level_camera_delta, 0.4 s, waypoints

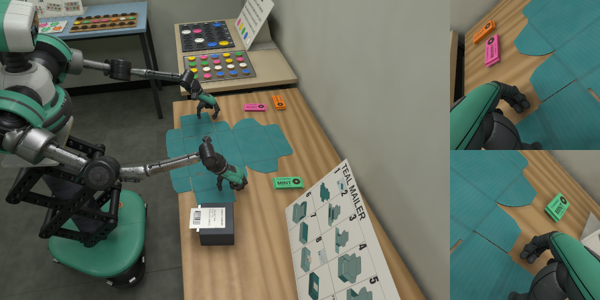R -8 886 700, -16 99 -4, 96 16 23, 53, tips 15 12 124, 23 80 125, 6 81 125, -10 41 66, -22 39 59. L -112 886 1134, -16 99 -4, -96 -16 -23, 54, tips 15 -12 124, 24 -81 125, 6 -81 125, -10 -40 66, -22 -39 60. Base. Camera 1706, -2 70 71, 100 3 0

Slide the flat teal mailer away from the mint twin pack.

R495508499499500502503t500500500i501504501m501502500r500500500l500500500 L497505500500500501501t500500500i500499500m501499500r500500501l500500500 B500500500
